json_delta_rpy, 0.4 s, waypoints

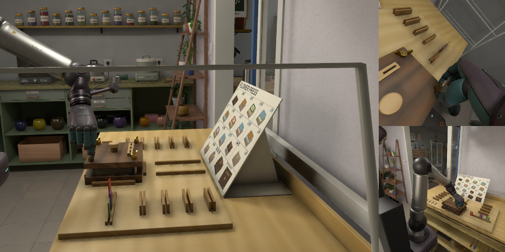R 453 -88 104, 1 0 -100, 23 -97 0, 9, tips 13 29 124, 15 63 125, 6 44 74, -10 40 66, -21 39 60. Base. Camera 616 -1172 427, 10 97 -23, 99 -11 -1

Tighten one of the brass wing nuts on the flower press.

{"arm": {"position": {"x": -0.5, "y": -1.0, "z": 12.1}, "rotation": {"roll": 0.3, "pitch": 0.8, "yaw": 35.9}, "grip": 0.05, "thumb": {"thumb_x": 24.0, "thumb_y": 8.0, "thumb_z": -4.0}, "index": {"index_x": -5.0, "index_y": 5.3, "index_z": -0.1}, "middle": {"middle_x": 0.0, "middle_y": -0.1, "middle_z": 0.0}, "ring": {"ring_x": -0.1, "ring_y": -0.1, "ring_z": -0.4}, "little": {"little_x": 0.2, "little_y": 0.0, "little_z": 0.0}}, "base": {"forward": 0.1, "left": 0.0, "turn_left": 0.0}}
